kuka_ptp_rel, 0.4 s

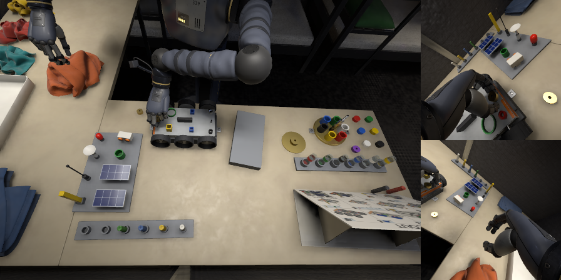R joints 97 77 -79 119 89 -70 19, 482 -291 243, 0 0 -100, 91 42 0, 25, tips 15 27 124, 24 67 125, 6 67 125, -10 40 66, -21 39 59. L joints 100 19 -113 118 54 -83 117, 475 30 79, 0 0 -100, -98 -19 0, 30, tips 15 -24 124, 24 -70 125, 6 -69 125, -10 -40 61, -22 -40 55. Torso joints 701. Base. Camera 806 360 744, -44 -14 -89, -41 91 6

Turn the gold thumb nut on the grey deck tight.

R: PTP_REL {A1 -0.05, A2 0.00, A3 -0.03, A4 -0.03, A5 -0.03, A6 0.06, A7 -0.03}
R: GRIP(25.0)
L: PTP_REL {A1 -4.03, A2 -10.64, A3 4.57, A4 -15.92, A5 18.32, A6 -19.39, A7 30.27}
L: GRIP(24.7)
L: SET_thumb({thumb_x -0.3, thumb_y -4.7, thumb_z 0.0})
L: SET_index({index_x 0.1, index_y 3.3, index_z 0.1})
L: SET_middle({middle_x 1.0, middle_y 3.7, middle_z 0.0})
L: SET_ring({ring_x 0.1, ring_y 0.2, ring_z 4.3})
L: SET_little({little_x 0.8, little_y 0.1, little_z 4.5})
